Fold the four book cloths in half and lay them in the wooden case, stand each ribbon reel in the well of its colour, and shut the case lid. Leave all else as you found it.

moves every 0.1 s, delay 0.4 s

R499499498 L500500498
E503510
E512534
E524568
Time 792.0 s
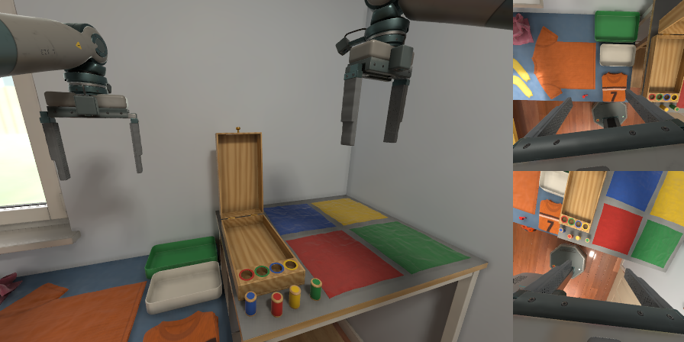C513 R556509351500600500589500545128e604480292 L409528358500600500589500545128e416494280 E473513

L499499497 E537602
E545625
E547632
E543620
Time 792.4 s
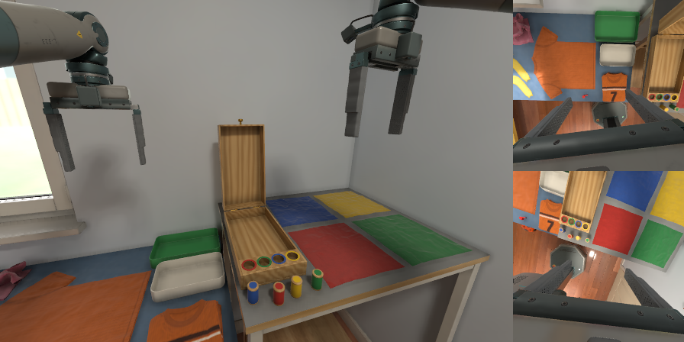C517 R559507350500600500590500543128e605478290 L412526360500600500590500543128e417493282 E475517

E533592
E520556
hold
hold
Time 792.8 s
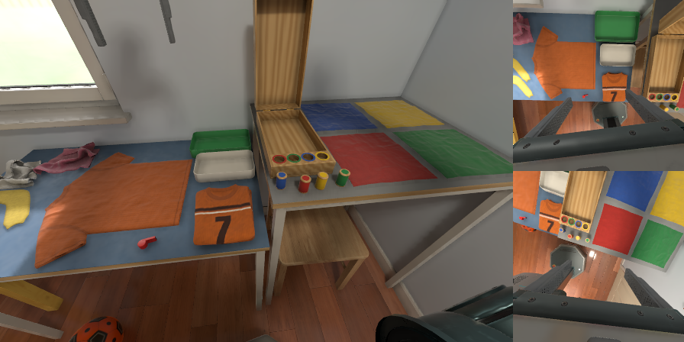C545 R580496341500600500596500526128e615467274 L436515377500600500596500527128e428482299 E485545

hold
hold
hold
hold
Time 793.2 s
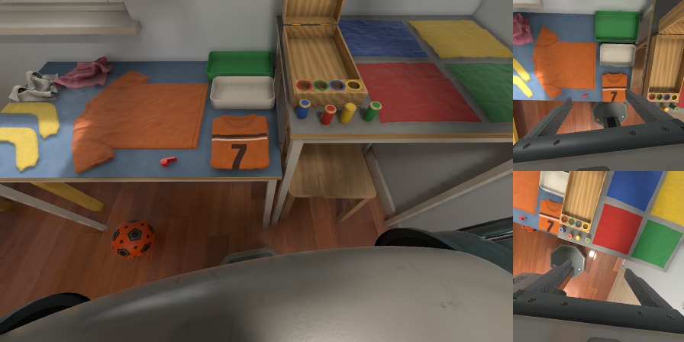C560 R589492337500600500598500518128e618462267 L449510386500600500598500518128e434477309 E490560

L499500498
hold
Le499498501
hold
Re504496501 L499500498e494491498
R499500498 Le493489498
Re506493501 Le491486497
Re506492501 Le492485497
Re507491501 Le491483497
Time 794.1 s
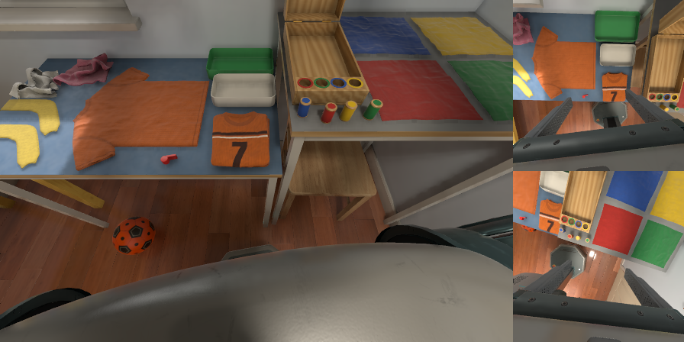C560 R590492337500600500598500517128e619463267 L450511386500600500598500518128e434477309 E490560

Re508490501 L499500498e491482498
Re509488501 Le490480498
Re509487501 Le490479498
R499499498e510486501 Le490478499
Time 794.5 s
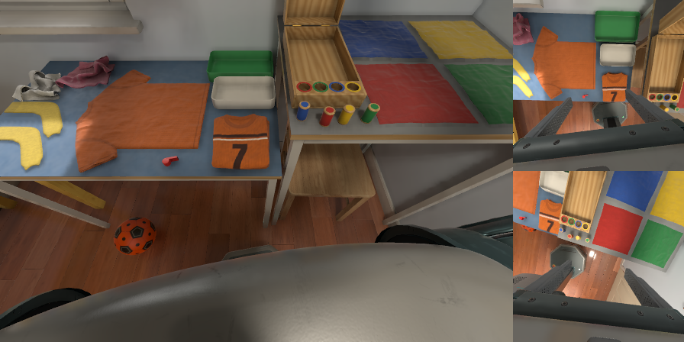C560 R590496337500600500598500518128e621464266 L450515386500600500598500518128e431474307 E490560

Re510486501 Le490477499
Re511485501 Le490476500
Re511484502 Le490475500
Re511483502 Le491474501
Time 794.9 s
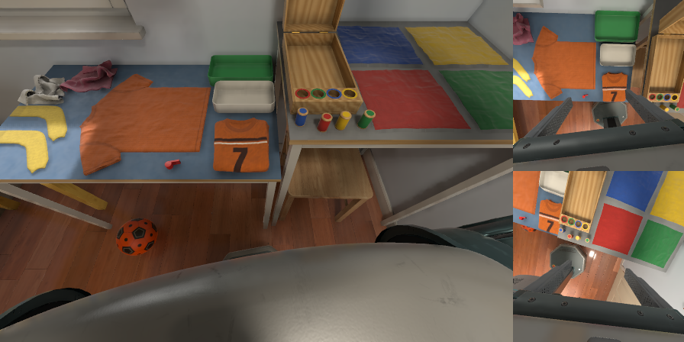C560 R590501337500600500598500517128e623466266 L450520386500600500598500518128e428474306 E490560

Re511483503 Le491474502
Re511482503 Le492475502
Re511483503 Le492476503
Re510483503 Le493477504
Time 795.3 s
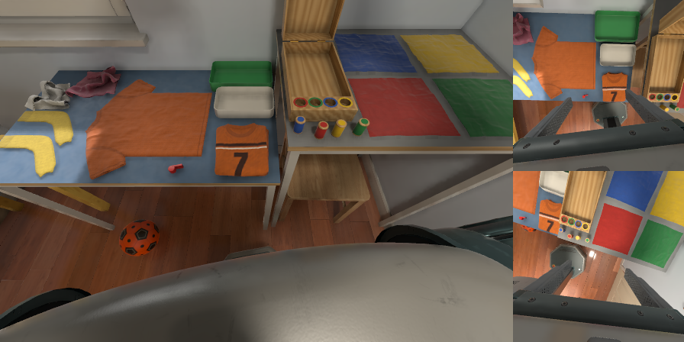C560 R590509337500600500598500517128e627469266 L450528386500600500598500518128e424474305 E490560

Re510483504 Le494477504
Re510483504 Le494477505
Re510482505 Le494477505
Re510482505 Le494477506
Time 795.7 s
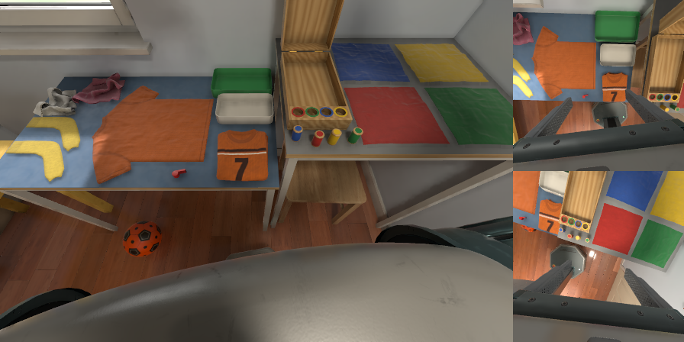C560 R590518337500600500598500517128e630473266 L450537386500600500598500518128e421474305 E490560

Re510482505 Le495477506
Re509482505 Le496478506
Re508482505 Le496479507
Re508483506 Le497480507
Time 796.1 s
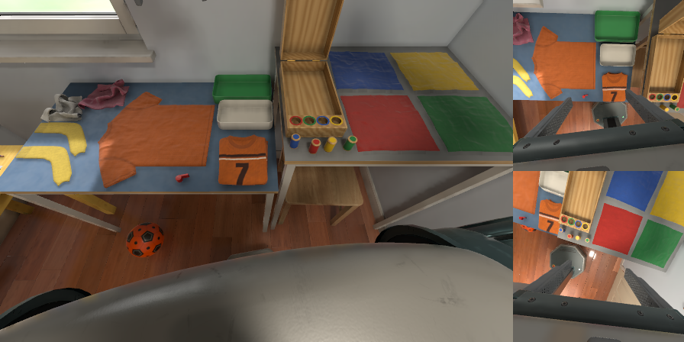C560 R590527337500600500598500518128e634476266 L450546386500600500598500518128e419475305 E490560

Re508483506 Le497480507
Re508483507 L499499498e498480508
Re508482507 Le498480508
Re507482507 Le498480508
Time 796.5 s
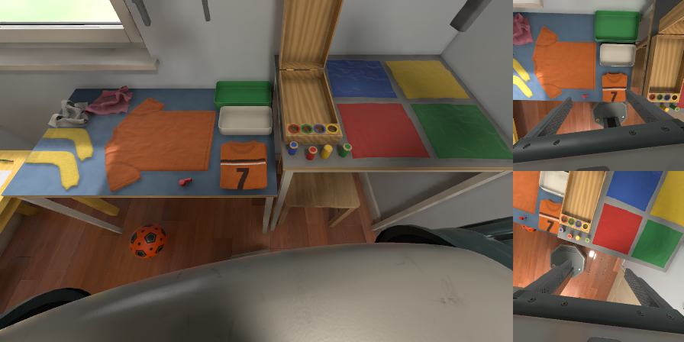C560 R590537337500600500598500518128e637480267 L450556386500600500598500518128e417477307 E490560

Re507482507 Le498481509
Re507482507 Le499482509
Re506483507 Le499483509
Re505485507 Le500485508
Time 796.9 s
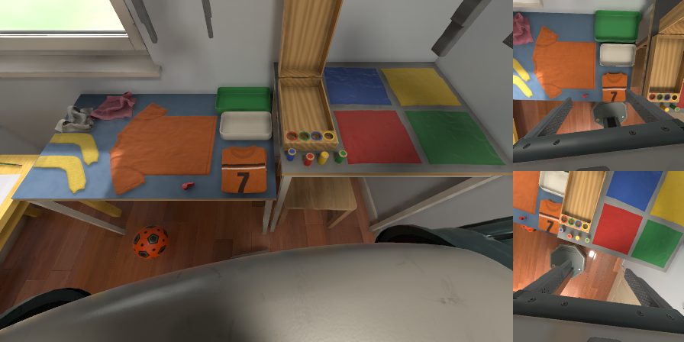C560 R590546337500600500598500517128e639484268 L450565385500600500598500518128e416480308 E490560

R499498498e504487507 Le500488507
Re503488506 L499498498e501490507
Re503490506 Le501491506
Re502491506 Le501492506
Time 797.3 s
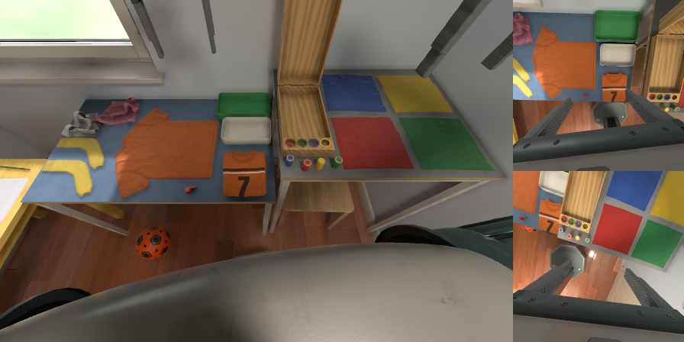C560 R590555337500600500598500517128e642488270 L450574385500600500598500518128e416482310 E490560

Re502492505 Le501494505
hold
Re500494504 Le501497504
hold
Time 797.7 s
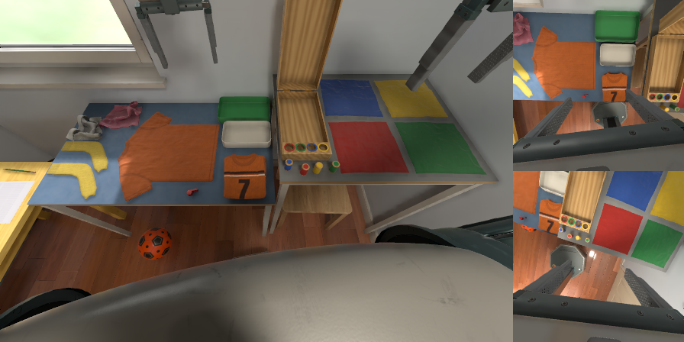C560 R590562337500600500598500517128e643491271 L450581385500600500598500518128e415485312 E490560

hold
hold
hold
hold
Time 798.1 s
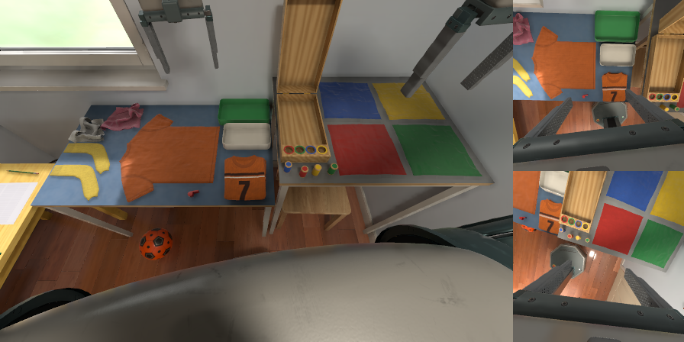C560 R590565337500600500598500518128e644493272 L450584385500600500598500518128e415486313 E490560

R498498499
R495498499 B501499498
R492498499500499500500 B502497496
R488498500 B502495493
R485499501500498500500 B503493492
R481499501500497500500 B503492489
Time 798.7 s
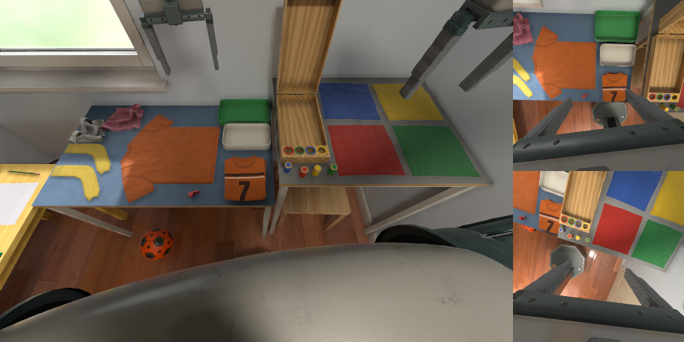C560 R590566337500600500598500518128e644493272 L450585385500600500598500518128e415486313 E490560

R477499500500496500500 B504491488
R472498500501496500500 B505490486
R468498499501496500500 B506489484
R466498500501496500500 B506487482
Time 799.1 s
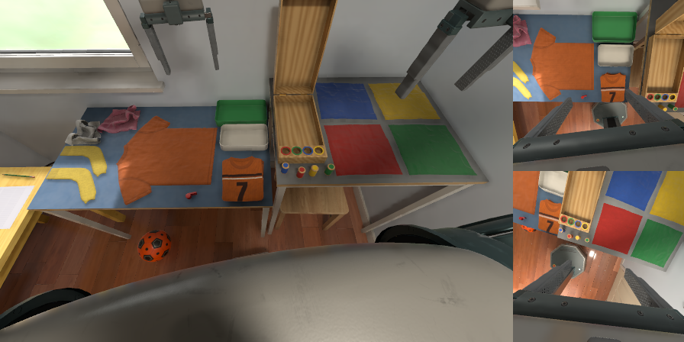C560 R587566338500600500598500518128e643491273 L450585385500600500598500518128e416486313 E490560

R464499500500495501500 B506486482
R462499500500495501500 B507486481
R460499499500495501500 B507485480
R457499498500495500500 B507485478
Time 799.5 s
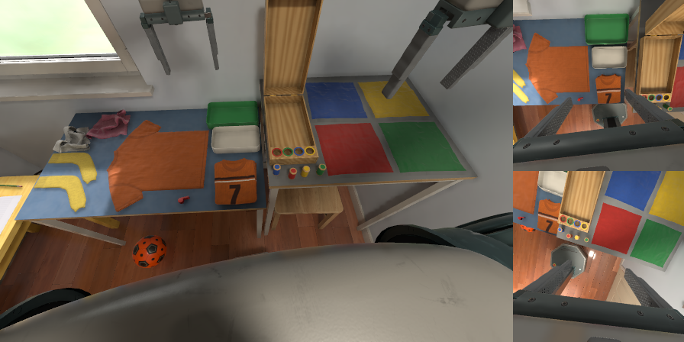C560 R579566338500600500597500522128e638485278 L450585385500600500598500518128e415486313 E490560

R456499497500494500500 B507484478
R456499497500494500500 B507484478
R456499496500494501500 B507484479
R457499496500494501500 B507484479
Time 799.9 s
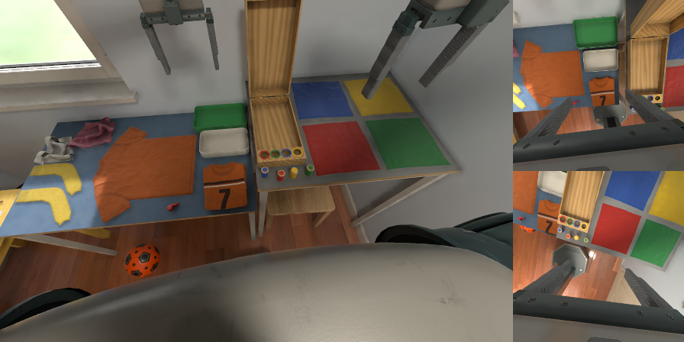C560 R568566338500600500596500527128e630479283 L450585385500600500598500518128e416486313 E490560

R457499495500494501500 B507485478
R458499495500494501500 B507485479
R459499494500495501500 B507486480
R461499493500495501500 B507486482
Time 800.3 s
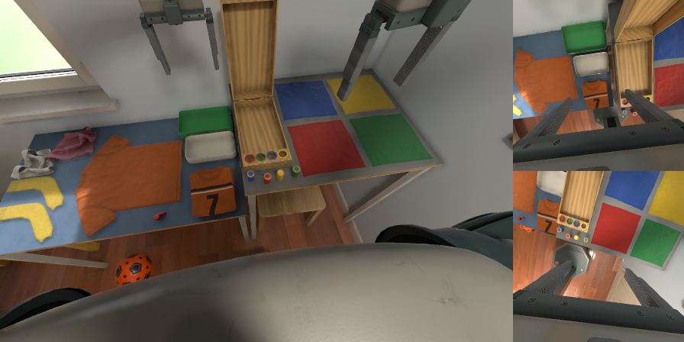C560 R555566338501600500594499533128e620472290 L450585385500600500598500518128e416486313 E490560

R464499493500495500500 B506487483
R467499494500496500500e475495520 B505488484
R470499494500496500500e482501523 B505490485
R473498494500497501500e489507524 B505491487
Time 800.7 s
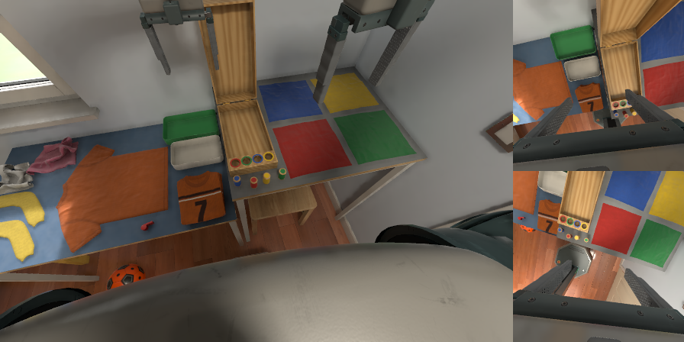C560 R542566337500600500592500539128e609467295 L450585385500600500598500518128e416486313 E490560

R476499494500497501500e492511523 B504492489
R480499495e494512521 B503493491
R484499495500498500500e496511518 B502495493
R489499496e497508514 B501497496
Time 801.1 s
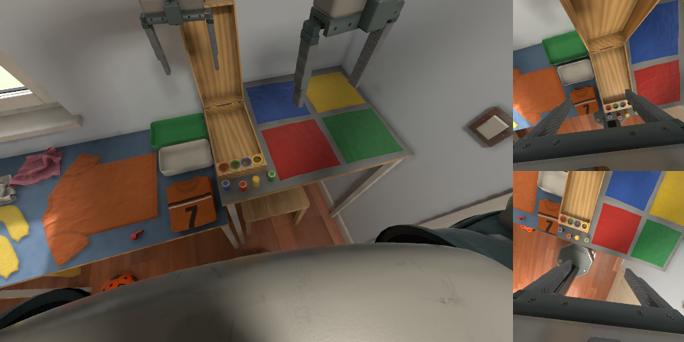C560 R532566335501600500590500544128e601465300 L450585385500600500598500518128e416486313 E490560

R492499496e497506510
R495499497500499500500
hold
hold
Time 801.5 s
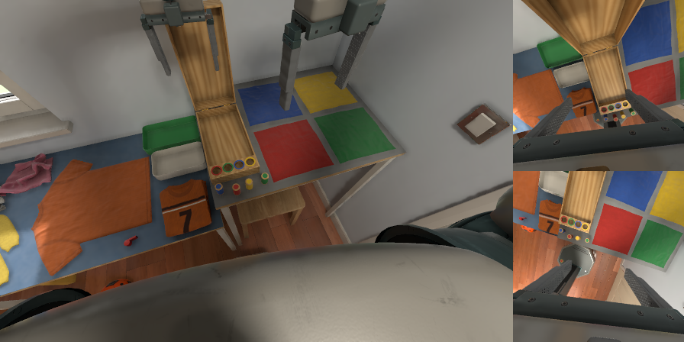C560 R525566334500600500589500546128e599468305 L450586385500600500598500518128e416486312 E490560

hold
hold
hold
hold
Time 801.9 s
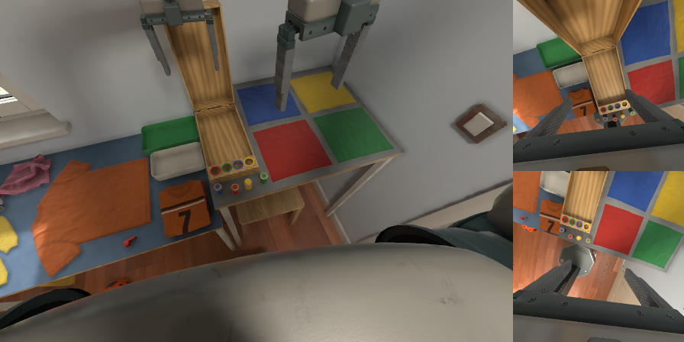C560 R524566334500600500588500547128e599469308 L450585385500600500598500518128e416486313 E490560

hold
E497498
E480490
E451477
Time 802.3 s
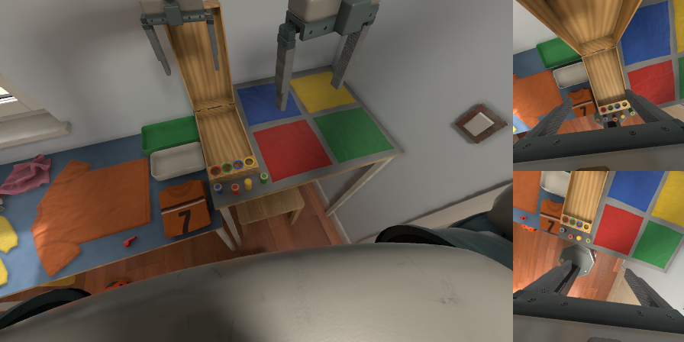C560 R524566334500600500588500547128e599469307 L450585385500600500598500518128e416486313 E490560

E416460
E386445
E367436
E363434
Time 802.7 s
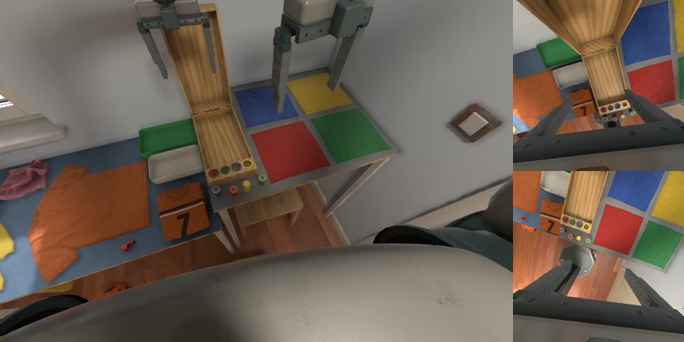C559 R520567334500600500587500550128e596469311 L445586383500600500598500521128e413486310 E488559

E375440
E402453
E439471
hold
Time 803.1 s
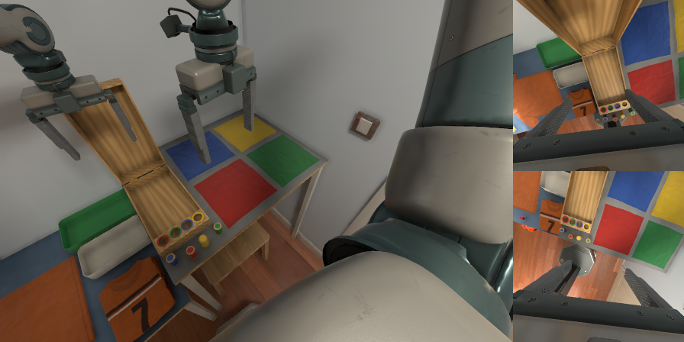C547 R474571331500600500556500583128e553473343 L385590342500600500579500562128e388490262 E462547

hold
hold
hold
hold
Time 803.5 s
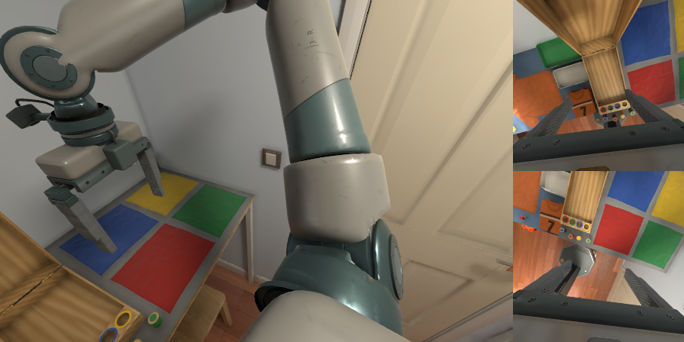C536 R437575312500600500520500598128e505477354 L350594288500600500549500587128e385494215 E439536

hold
B500500499
B499504490
B498510473
B496516454
B495520441
B495522436
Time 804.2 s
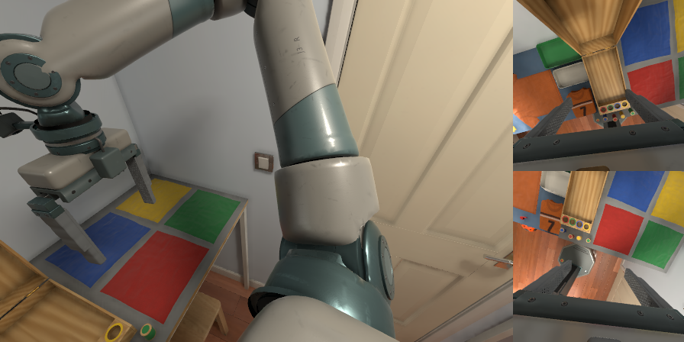C535 R435575311500600500517500598128e502478354 L349594284500600500547500588128e385494213 E438535

B496522439
B496518449
B497512465
hold
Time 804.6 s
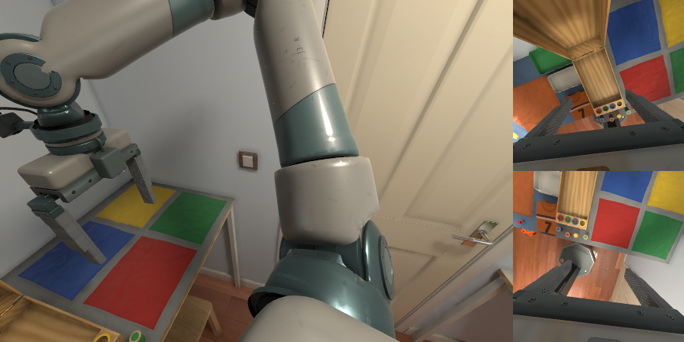C535 R435575310500600500517500598128e503477353 L349594284500600500547500588128e385494212 E438535

hold
hold
hold
hold
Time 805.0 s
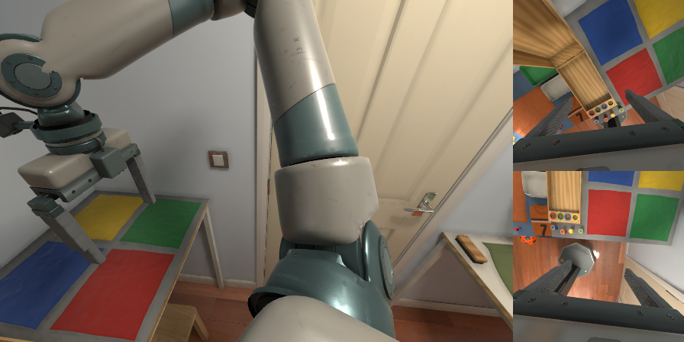C535 R435575311500600500517500598128e502478354 L349594284500600500547500588128e384495214 E438535

hold
hold
hold
hold
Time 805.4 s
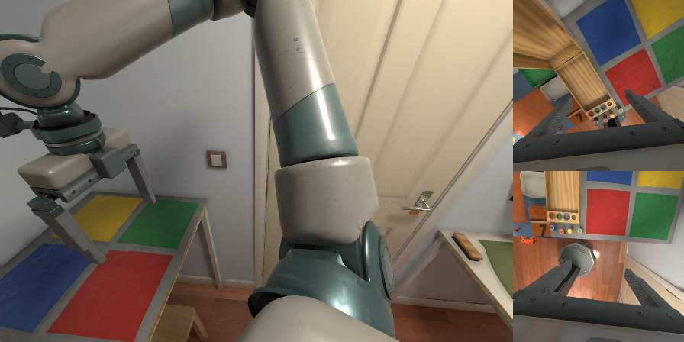C535 R435575311500600500517500598128e502478353 L349594284500600500547500588128e385495212 E438535

hold
hold
hold
hold
